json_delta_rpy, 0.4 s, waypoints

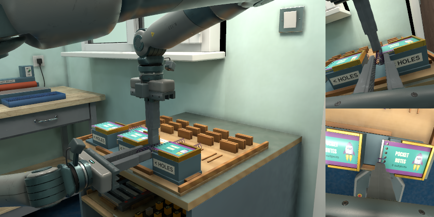R 535 66 100, -1 0 -100, 0 -100 0, 0. L 493 65 72, 100 -1 0, -1 -99 -15, 20. Base. Camera 42 -500 360, 67 71 -23, 72 -69 -3

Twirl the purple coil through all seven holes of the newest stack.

{"right": {"position": {"x": 0.1, "y": -0.2, "z": -0.1}}, "left": {"position": {"x": 1.8, "y": 1.7, "z": 1.0}, "rotation": {"roll": 60.6, "pitch": -0.4, "yaw": -0.4}, "grip": 0.14}, "base": {"forward": 0.0, "left": -0.1, "turn_left": 0.0}}
